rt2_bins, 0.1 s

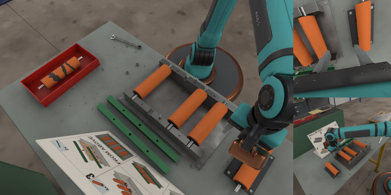R 485 497 133, 1 -1 -100, -23 97 -1, 66. Camera 784 497 650, -27 -43 -86, -83 55 -2

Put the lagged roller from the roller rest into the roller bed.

0 119 145 124 128 128 128 101
